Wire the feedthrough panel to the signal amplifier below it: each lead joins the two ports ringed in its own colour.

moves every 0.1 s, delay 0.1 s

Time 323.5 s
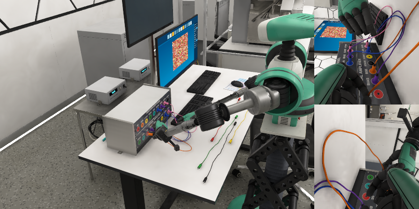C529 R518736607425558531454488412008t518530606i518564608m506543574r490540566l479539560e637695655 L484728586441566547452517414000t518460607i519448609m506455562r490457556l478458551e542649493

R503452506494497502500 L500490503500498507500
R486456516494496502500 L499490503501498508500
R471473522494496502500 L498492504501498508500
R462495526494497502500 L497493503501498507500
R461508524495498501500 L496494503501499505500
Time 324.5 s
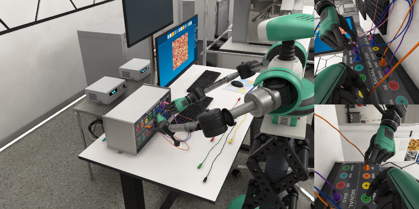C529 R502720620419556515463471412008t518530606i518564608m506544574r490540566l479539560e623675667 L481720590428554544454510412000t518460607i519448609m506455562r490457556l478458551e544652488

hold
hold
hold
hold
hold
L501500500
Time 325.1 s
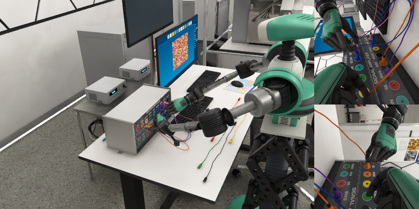C529 R501721621419556515463470412008t518530606i518564608m506544574r490540566l479539560e622674667 L480720590428553544454510412000t518460607i519448609m506455562r490457556l478458551e544652489

hold
hold
L500500500
hold
L499501502
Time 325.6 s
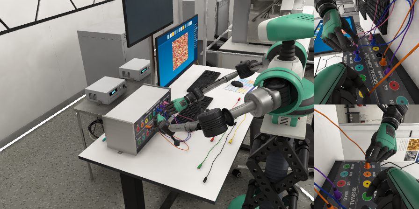C529 R501721621419556515463470412008t518530606i518564608m506544574r490540566l479539560e622674667 L481720590428554544454510412000t518460607i519448609m506455562r490457556l478458551e544652489

L497501506
L495501508
L495501508
L495501505
L495500500
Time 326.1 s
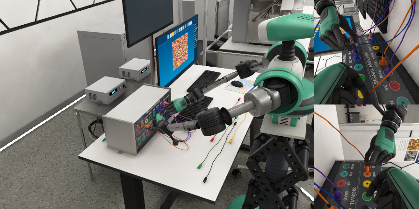C529 R501721621419556515463470412008t518530606i518564608m506544574r490540566l479539560e622674667 L479721593428553544454510412000t518460607i519448609m506455562r490457556l478458551e543653492

L495499498
L494499498
L495499498
L495499498
L495499498
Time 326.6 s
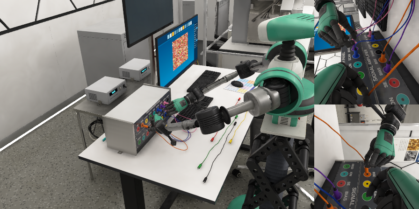C529 R501720620419556515463470412008t518530606i518564608m506544574r490540566l479539560e622674667 L477721592428553544454510412000t518460607i519448608m506455562r490457556l478458551e543652494

L496500499
hold
hold
Lt501490494i502509494
L497499502t502482488i504517488m500500502r500501501l501500501
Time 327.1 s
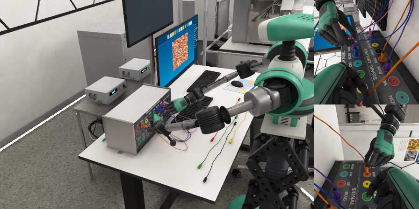C529 R501720620419556515463470412008t518530606i518564608m506544574r490540566l479539560e622674667 L476721592428553544454510412000t518460607i519448608m506455562r490457556l478458551e543652494

L497498503t504473479i506524479
L497497504t505471475i507526475m500500501
L496497504t505472476i507525476r500499499
L495497504m500500499l500500499
L492498503
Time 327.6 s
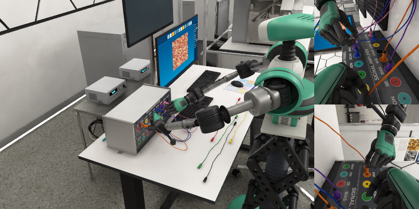C529 R501720620419556515463470412008t518530606i518564608m506544574r490540566l479539560e622674667 L476720593428554544454510412000t519459606i519449607m506455564r490457557l479458552e542652494

L490499504
L487499504
L486500504
L484500504t504473478i506526478
L482501504
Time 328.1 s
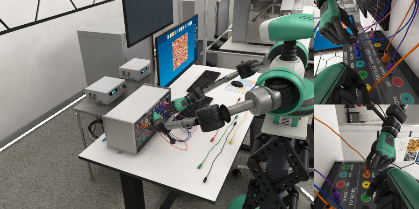C529 R502720620418556515463470412008t518530606i518564608m506544574r490540566l479539560e622674667 L476719593428553545453511412000t519457604i519448606m506455563r490457556l478458551e542651496

L480501504t504474479
L478503504t504475480i506527480
L477505503
L495504501500500499500t504476482
L496506498
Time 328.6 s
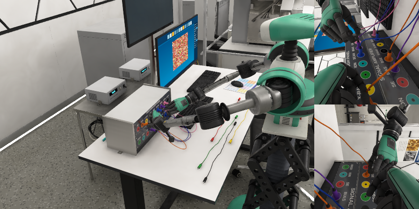C529 R503720620418556515463470412008t518530606i518564608m506544574r490540566l479539560e622674667 L475717596428553545453511413000t519455603i519445604m506455563r490457556l478458551e541651498

Lt504476480
Lt505476479i507529478
hold
hold
hold
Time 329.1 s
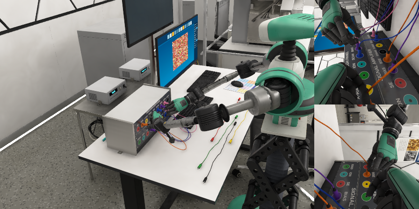C529 R502720620418556515463470412008t518530606i518564608m506544574r490540566l479539560e622674667 L476718595429553546452511413000t518456605i519446606m506455563r490457556l478458551e541651497

L490502499
L486503498
L482503497
L480503498
L479502500
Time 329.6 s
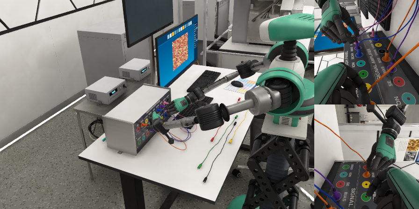C529 R502720620418556515463470412008t518530606i518564608m506544574r490540566l479539560e622674667 L475718594429553546452512413000t519456604i519446605m506455563r490457556l478458551e541651497

L480502503
L484500505
L485499506i506528480
L486500508
L486501509
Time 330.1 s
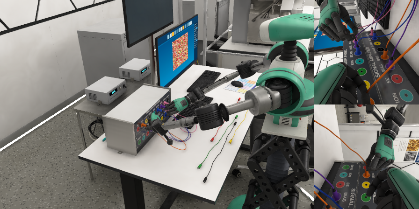C529 R502720620418556515463470412008t518530606i518564608m506544574r490540566l479539560e622674667 L473719593429554546452511413000t519456604i520446605m506455563r490457556l478458551e541651499

L485502507
L484502505
L484500505t504476481
L484499505
hold
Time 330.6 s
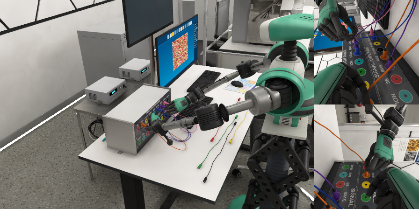C529 R502720620418556515463470412008t518530606i518564608m506544574r490540566l479539560e622674667 L473720593429553546452512413000t519456603i520446605m506455563r490457556l478458551e541652499

hold
L491499503
L498500501
L502501500t504476480
L505501499t504475479
L505500498i507527478
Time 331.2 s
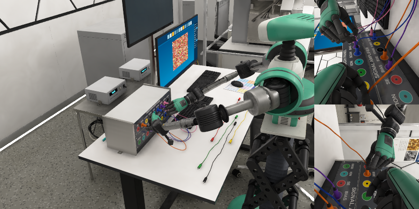C529 R501721621419556515463470412008t518530606i518564608m506544574r490540566l479539560e622674667 L474720593429553546452511413000t519456605i519447606m506455563r490457556l478458551e542652496

Lt505475477
Lt504477479i506526479m500500499
Lt505475476i507527476
hold
R504499500 Lt505476477i507526477m500500501
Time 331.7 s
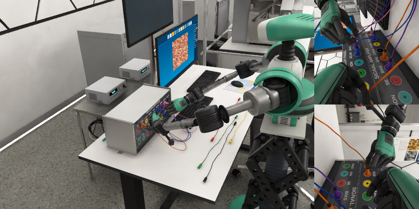C529 R501721621419556515463470412008t518530606i518564608m506544574r490540566l479539560e622674667 L474720593429553546453511413000t518456606i519447607m506455562r490457556l478458551e542652495

R513496501 Lt502485488i504517487m500501504r500501502l500501501
R523495505500501500500 L504500499t500501497i500501497m500503506r500502506l501502506
R533496512500505499500 Lt500512500i499490500m500500507r500504507l501502505
R540500520501508498500 L506500498t499514501i498488500m500500505r500502507l500501504
R544502527501511497500 L510498496t500513501i498489501m500500503
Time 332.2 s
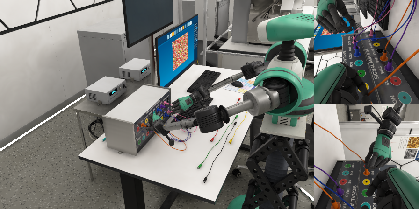C529 R512719624420557519459471414008t518530606i518564608m506544574r490540566l479539560e632677670 L475720593429554546453511413000t518463605i519442607m506457569r490460562l479461556e542652495

R544503531501513497500 L516497494500499500500t500505501i500496501m500500502r500500502l500500502
R544505533501515496500 L526497494499495500500m500500502r500500502
R541505533501515496500 L533498495499491499500t500498500i500502500m500500503
R536505529501513497500 L534500499498489498500i500501500m500500503l500500502
R531505525501512497500 L532502503498489498500
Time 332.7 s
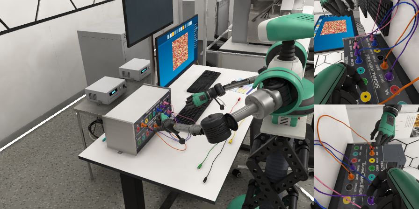C529 R535721641431562537438475426008t518530606i518564608m506544574r490540566l479539560e659686670 L487719590426555539460511409009t518470607i518436608m506457573r490460566l479461558e547656484

R529505524500513497500 L531504507498488499500e526545491
R533506529500515496500 L530506513498485499500
R538507533500517496500 L530508518498482498500
R541506535500518495500 L531510521498481497500
R542506535499519495500 L531510521499481498500
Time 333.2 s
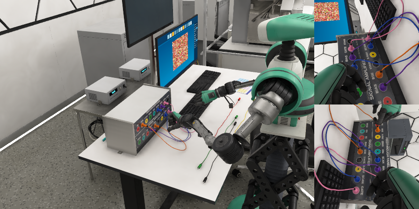C529 R553725656447566553420480444008t518530606i518564608m506544574r490540566l479539560e677686667 L503723595421559516486508401008t517470606i518436608m506457574r490460566l478461560e559678482

R541506535499519495500 L530509520499481498500
R541507535498520495500 L530509518499481497500
R541506535498520495500 L532508517499481497500
R541506535498520496500 L532507515499481497500e518522536
R541506536498519496500 L533506513499481497500
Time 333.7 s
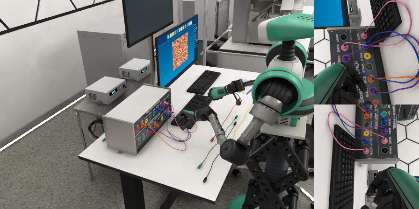C529 R576728675473572564404487475008t518530606i518564608m506544574r490540566l479539560e693680664 L519727602424564488520506402008t517470606i518436608m506457574r490460566l478461560e570697498

R541506536497519496500 L533505511499482497500
R541507536497519496500 L534506510499482496500
R542507536496519496500 L535505509500482496500e519511535
R542507537496519496500 L535505509500481497500e517507534
R542507537496519497500 L536505508500481497500e519505533
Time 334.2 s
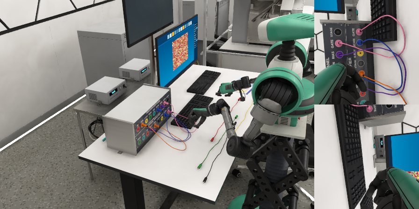C529 R599731694500576565401493508008t518530606i518564608m506544574r490540566l479539560e704674659 L537730606437569464552503414008t517470606i518436608m506457574r490460566l478461560e581705516

R542509537497517497500 L538506508501482497500
R542511536497516498500 L540509507501482497500
R541513535497515498500 L541513506501482497500e519500529
R537515532497513498500 L540517505501484497500e506496525
R530519526498511499500 L532520503501490498500e498495517
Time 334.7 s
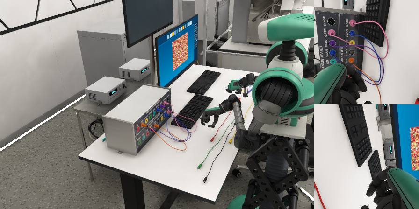C529 R622737712521580556407498537008t518530606i518564608m506544574r490540566l479539560e711672653 L559736609455572448577501436008t517470606i518436608m506457574r490460566l478461560e592706532

R522520519498508499500 L524521501500495499500e495495510
R513519512 L515519500500498499500e493496506
R506516506 L509515499e494497503
R503509501500501500500 L503509499e496499501
R501502500
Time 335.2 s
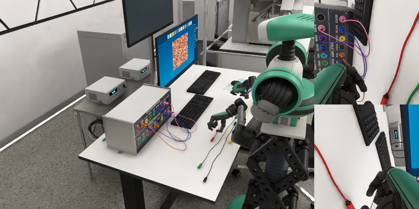C529 R631746719527581552411500545008t518530606i518564608m506544574r490540566l479539560e711674652 L569745609460573445581500441008t517470606i518436608m506457574r490460566l478461560e590704538

hold
L500499500
R499502500 L500501500
R499507500501501500500 L500507500500501500500e495498501
R499513499501502500500 L500513501e491496502
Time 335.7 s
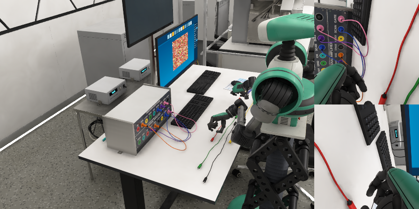C529 R631747719527581552411500546008t518530606i518564608m506544574r490540566l479539560e711675651 L569746609460573445581500441008t517470606i518436608m506457574r490460566l478461560e590704537

R499517499500503500500 L499516501500502500500e490495503
R499519500500503500500 L499517501e493496503
R499516500500502500500 L499516500e497498502
R500514499500501500500 L500513500e501500501
R500510500 L501509500e502500500
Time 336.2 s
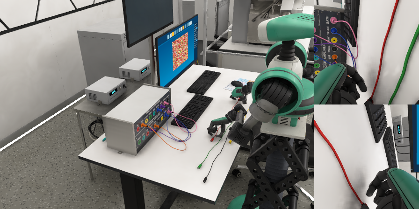C529 R630756719529581551413500550008t518530606i518564608m506544574r490540566l479539560e707681649 L568754609459573445580500440008t517470606i518436608m506457574r490460566l478461560e586702539

R500507500 L501506500
hold
hold
R501502499t500503501i500497501 L500501500t500497500i500504500
R502502498t500504501i500496501 Lt500496500i500505500
Rt500504500
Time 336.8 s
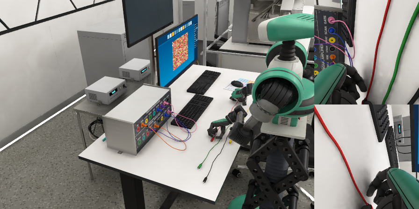C529 R630758719529581551413500550008t517531606i518564607m506544574r490540566l479539560e706683648 L568756609459573446580500440007t517469606i518437608m506457574r490460566l478461560e587702539

R502502499i501495500 L501501500t500497500i500505500
Rt501502500i501494500 Li500505500
Rt500502500 Lt500498500
Rt500502500i500495500 Lt500498500i500505500
Rt500502500i500495500 Lt500498500i500505500
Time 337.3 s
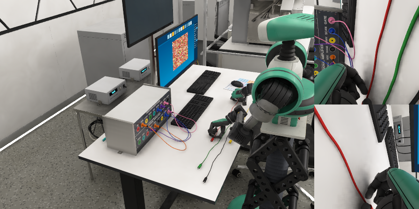C529 R630758719529581551413499550000t518535607i519558608m506544574r490540566l479539560e706683648 L568756610459573446580500440000t517464606i518442608m506457574r490460566l478461560e587702540

Rt500502500i501495500 Lt500497500
Rt500502500i501495500 Li500505500
R502500500t500503500i501495500 L500499499t500496500i500505500
R502497499t500504500 L500496499
R501493500t500505500i500495499 L500492499t500495500i501505499
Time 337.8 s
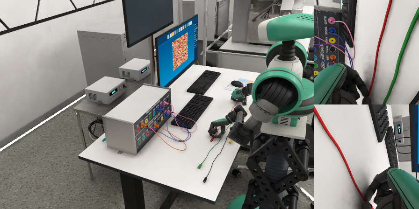C529 R630758719529581551413500550000t518538607i519553608m506544574r490540566l479539560e706682648 L569756610459574446580500440000t517462607i519447608m506457574r490460566l478461560e587702540

R500488500t500505499 L500488499t500494499i501505498
R500484500t500502498i500497498 L500484499t501498498i501503498
R500482500t501505496i502494496m500500499r500500499l500500498 L499483500t501494496i501506496m500500498r500499498l501500499
R500488500t501508494i502491494m500500497r500500497l500500497 L499488500t501491494i502509494m500500497r500500497l501500497
Rt501510494i502491494l501500497 Lt501490494i502510494m500500497
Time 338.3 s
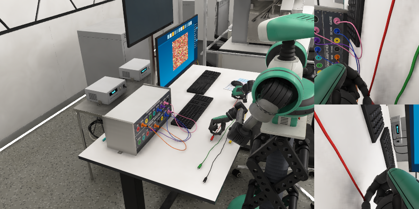C529 R631751719529581551413500550000t518539607i519552609m506544574r490540566l479539559e709679649 L569750610459573446580500440000t518461608i519448609m506457574r490460566l479461559e586702539

Rm500500497r500500497l501501497 Lm500500497r500500497
Rm500500497r500500497 Lm500500497r500500497l501500498
Rm500500497l500500498 Li502509494m500500497l501500498
Rt501507496i502493496m500500497r500500497l500500498 Lm500500497r500500497l500500498
Rt500505497i501495497m500500497l500500498 Lm500500497r500500497l500500498
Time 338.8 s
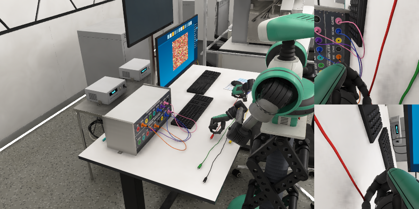C529 R631750719529581551413500550000t518539607i519552608m506544569r491540561l479540555e709679649 L568749610459573446580500440000t518461607i519449609m507457569r491460561l480461555e585702539

R500499500m500500497r499501498l500501498 L500499500m500500497l500500498
R500498500e502502501 Lm500500497r500499497l500499498e496506500
Rm500501498l500501499e504505502 Lm500500497l500499498e495511500
R500501500r500502499e504508502 Lm500499498e494516500
Re503506502 Lr499499499l500499499e495514500
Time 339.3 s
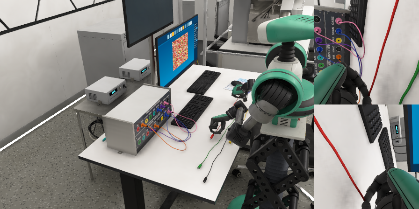C529 R631750718529581551413500550000t518538607i519552608m506544565r490541558l478541553e710680650 L569749609459573446580500440000t518461607i519448609m507456564r491460557l479460552e584704539

R500500500t500506497e502505502 L500500500m500499499e496511500
Ri501494497r500501499 L500500500500500501500r499499499l500499499
Rm500500499l500501499 Lr500498499
R500499500i501494496 L500499500
Rt501507496r500500499
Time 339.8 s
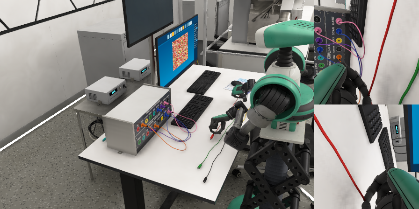C529 R631750719529581551413500550000t517538607i519552609m506545564r490543557l478541552e711682650 L568749610459573446580500439000t518461607i519448609m507455563r490458556l478459551e583709539

hold
hold
hold
hold
R490496500 L495496499501501499500
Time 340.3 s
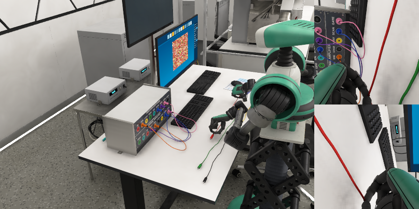C529 R631750719529581551413500550000t518539607i519552608m506545563r490543556l478542551e711682650 L568749609459573446580500439000t518461607i519448609m507455563r490457556l478458551e583708539

R479493500 L490492498502503499500
R467489498t500506497i501495497 L483489496503505499500
R460488494 L479487493504506498500
R453486489t500505497 L475486490505509498500
R450485484m500500501r500500501l501499501 L472486487506511498500
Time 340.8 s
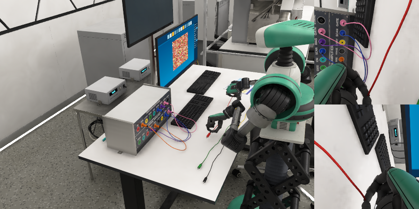C529 R618747718529581551413500550000t517539607i519552608m506545563r490543556l478542551e703685656 L562745608457576452576501434000t518461607i519448609m507455563r490457556l478458551e577708533

R450486479501496500500 L471488485506512497500
R452488474502492500500 L471489485506512497500
R455491469502489500500m500500501 L473491484505512498500
R457492465502487499500 L474493483505512498500
R459494462502486499500t500506497 L474495483504513498500e484482458
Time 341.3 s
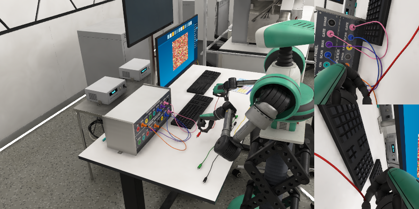C529 R593740707525579556409500541000t517538607i519552608m506545564r490542557l479541552e687693662 L548739602452582469560506420000t518461607i519448609m507455563r490457556l478458551e566704514

R461495460503486500500 L474495483504513498500e485479459
R463496457503485500500m500500499 L474496483504513499500
R465497456503484500500i501494497r499500499l500501499 L475497482504513499500
R468498455503484500500t501507496i502494496 L475498482503514499500
R469499454503484501500i502493496r500501499e482509494 L475498482503514500500
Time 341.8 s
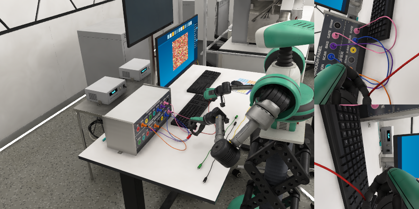C529 R571737686510576565401500516000t517538607i519552608m506545564r490542557l479541552e675700661 L534737594449585487540510409000t518461607i519448609m507455563r490457556l478458551e560693493

R470499452503483501500r500501499 L476499482503513501500
R472500452503482500500t500508496i499493495m500501499 L476499481503513501500
R474501451503482500500i498493495 L476499481503514502500
R475501451503482501500t500509496 L476499481503514502500
R475502450503482502500t501509495i501492494 L477501481502513503500
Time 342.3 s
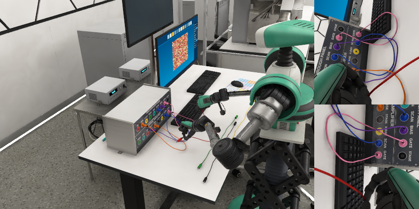C529 R555737661489571569401499485000t518539607i520551608m506545563r490543556l478542551e665705657 L521736585446584504516515403000t518460607i519448609m507455563r490457556l478458551e559680477

R475502451503482502500i501491494 L476500481502513504500
R475502451503483502500t501509495 L476501481503513504500
R474502452503483502500 L475501482503513504500
R472502453502482502500 L475501482503513505500
R471502454502482502500 L474500483504512506500
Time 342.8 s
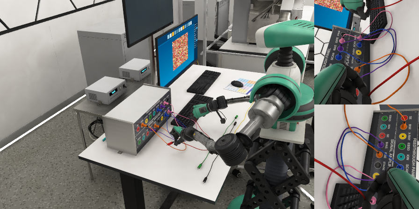C529 R540737635466566567410498456000t517539607i519551608m506545563r490543556l478542551e654709650 L508736577444580521492520402000t518460607i519448609m507455563r490457556l478458551e558669469

R470503455502483502500 L473501483505511506500
R469503456502484502500e469499490 L473502483505511506500
R466503458501485502500e466496490 L472502483504511507500
R463504460501485503500 L471503483504511507500
R460504464501485503500 L470504485505510507500
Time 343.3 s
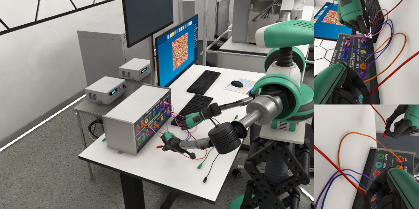C529 R523739612445562556427498431000t517539607i519551608m506545563r490543556l478542551e639709645 L493737568441571539470525408000t518460607i519448609m507455563r490457556l478458551e552658472

R457505468501486502500 L469505487506510507500
R454505476501487502500 L470505491505508506500
R453505484500488502500 L472505494504506505500
R457505494499491502500 L476504497503504504500
R463504502499493501500 L480504500502503503500
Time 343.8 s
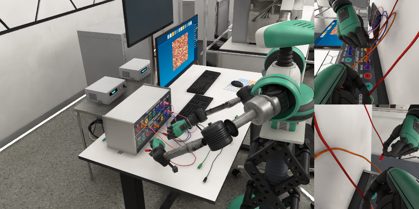C529 R499741596430557543446498416000t517539607i519551608m506545563r490543556l478542551e618702637 L477739563441559554453529417000t518460607i519448609m507455563r490457556l478458551e547663483

R472503508 L485503502
R480501509 L489503503
R491501506
R497500503 L499500501
hold
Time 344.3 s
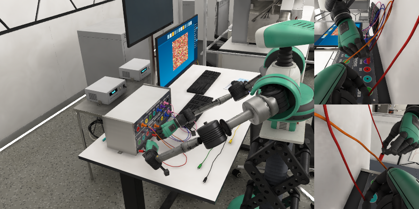C529 R486743598427557538452497413000t517539607i519551608m506545563r490543556l478542551e607694634 L470740564441557557449529419000t518460607i519448609m507455563r490457556l478458551e545668492

L500499500
hold
hold
hold
hold
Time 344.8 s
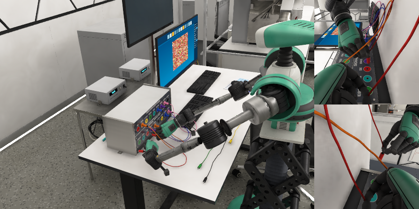C529 R486743598427557538452496413000t517539607i519551608m506545563r490543556l478542551e606694634 L470740564441557557450529419000t518460607i519448609m507455563r490457556l478458551e545668492

R497498499
R493497498
R490497497
R490498499
R493497501
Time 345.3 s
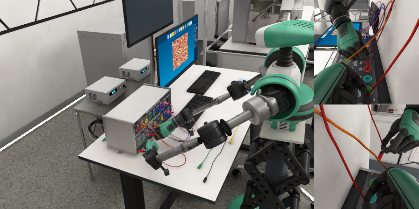C529 R483742597427557538451497413000t517539607i519551608m506545563r490543556l478542551e604692632 L470740564441557557450529419000t518460607i519448609m507455563r490457556l478458551e545668492

R497498505
R499499506
R499500506
R499500506
R499500505
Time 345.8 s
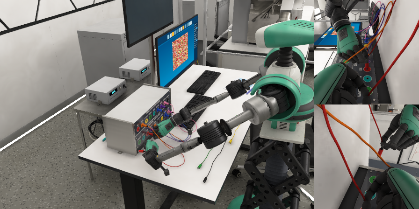C529 R481742599427557538452496413000t517539607i519551608m506545563r490543556l478542551e602690632 L470740564441557557450529419000t518460607i519448609m507455563r490457556l478458551e545668492

R499500504
hold
hold
hold
R498500501t502516490i503485489m500499502r500499501l500499501
R496501501t505525481i506478480
